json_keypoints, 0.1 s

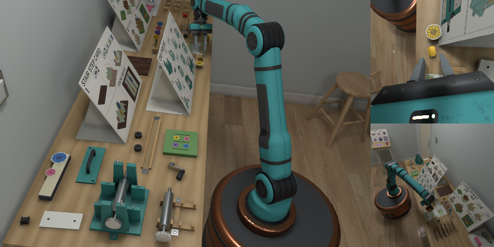R 162 -744 868, 6 43 -90, 99 -14 0, 36. Camera 801 752 1783, -28 -69 -66, -95 30 9
{"arm": {"points": [155.3, -795.8, 975.5, 134.6, -740.1, 867.7, 189.7, -747.8, 867.5]}}

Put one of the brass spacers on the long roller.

{"arm": {"points": [156.3, -788.7, 943.1, 135.6, -733.0, 835.2, 190.7, -740.6, 835.0]}}
